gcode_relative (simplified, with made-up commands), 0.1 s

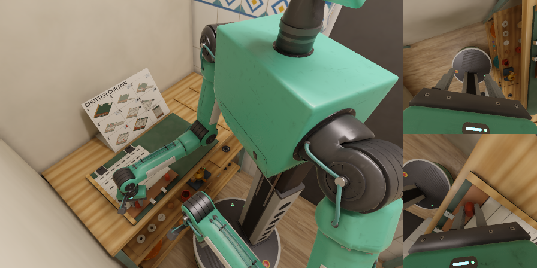R 483 -176 44, 0 0 -100, 95 -32 -1, 23. L 303 81 167, 0 0 -100, 0 -100 0, 74. Base. Camera 400 317 980, -27 -60 -75, -91 41 0

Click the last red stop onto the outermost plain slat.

T1 G91 G1 X-0.2 Y0.1 Z-3.6 A0.0 B0.0 C0.0 S0.0
T2 G91 G1 X-0.3 Y0.2 Z0.1
